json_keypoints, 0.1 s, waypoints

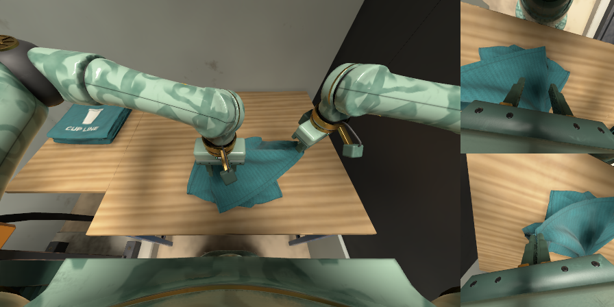R 419 -209 206, 16 0 -99, -53 84 -8, 4. L 352 24 182, 0 1 -100, 0 100 1, 49. Base. Head 0 55. Camera 145 0 565, 57 0 -82, 0 -100 0
{"right": {"points": [400.5, -209.2, 324.6, 425.8, -219.0, 207.1, 413.2, -199.1, 205.1]}, "left": {"points": [351.8, 23.0, 302.1, 351.9, 58.7, 182.4, 352.2, -10.4, 181.8]}, "base": [0.0, 0.0, 0.000], "head": [0.001, 0.958]}

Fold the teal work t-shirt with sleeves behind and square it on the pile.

{"right": {"points": [452.5, -238.3, 353.0, 486.4, -246.1, 237.7, 472.7, -231.9, 234.5]}, "left": {"points": [341.8, -16.8, 292.1, 342.2, 18.6, 172.3, 341.9, -50.5, 171.8]}, "head": [0.011, 0.946]}
